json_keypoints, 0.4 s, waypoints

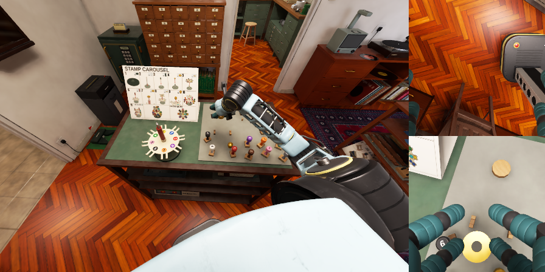R 507 -303 192, 56 -14 -82, -24 -97 1, 21, tips 19 -18 131, 19 18 131, -19 20 131, -19 -20 131. L 292 449 399, 0 0 -100, 0 -100 0, 112, tips 19 66 131, 19 -66 131, -19 -66 131, -19 66 131. Base. Head -26 52. Camera 119 -32 622, 55 -27 -79, -44 -90 0
{"right": {"points": [440.6, -285.4, 290.5, 512.2, -283.1, 192.2, 502.5, -322.5, 192.6], "thumb": [18.7, -18.5, 131.0], "index": [18.6, 18.3, 131.0], "middle": [-18.6, 19.6, 130.8], "ring": [-18.6, -20.2, 130.9]}, "left": {"points": [292.6, 449.0, 518.5, 291.8, 383.6, 398.2, 292.2, 515.3, 398.8], "thumb": [18.6, 66.1, 131.0], "index": [18.6, -66.1, 131.0], "middle": [-18.6, -66.1, 131.0], "ring": [-18.6, 66.1, 131.0]}, "base": [0.0, 0.0, 0.000], "head": [-0.451, 0.916]}

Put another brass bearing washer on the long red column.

{"right": {"points": [464.5, -172.0, 329.2, 530.5, -143.4, 231.1, 535.6, -183.4, 231.2], "thumb": [18.7, -18.9, 131.0], "index": [18.6, 18.6, 130.8], "middle": [-18.6, 10.5, 128.9], "ring": [-18.6, -10.2, 128.9]}, "left": {"points": [292.7, 449.6, 518.3, 292.0, 384.0, 398.2, 292.3, 515.7, 398.5]}}
